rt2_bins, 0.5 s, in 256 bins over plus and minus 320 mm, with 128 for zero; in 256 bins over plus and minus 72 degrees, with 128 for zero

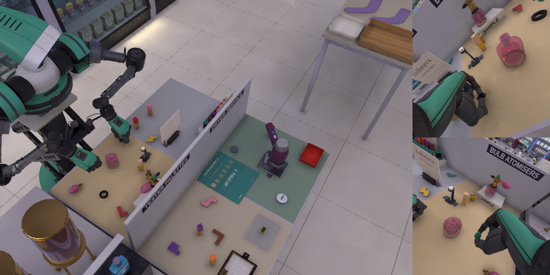R 489 -149 102, -5 25 -97, 98 17 -1, 4, tips 15 33 124, 16 59 125, 7 45 63, -10 43 57, -22 42 51. L 440 61 8, 0 0 -100, -100 0 0, 1, tips 17 -35 106, 19 -56 107, 6 -45 62, -10 -43 56, -22 -41 51. Base. Camera 1331 -665 1397, -31 55 -78, 84 53 3

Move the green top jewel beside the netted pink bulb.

0 128 128 128 128 128 128 254 128 128 128 128 128 128 128 128 128 128 128 128 128 128 128 128 128 123 128 128 128 255 128 128 128 128 128 128 128 128 128 128 128 128 128 128 128 128 128 128
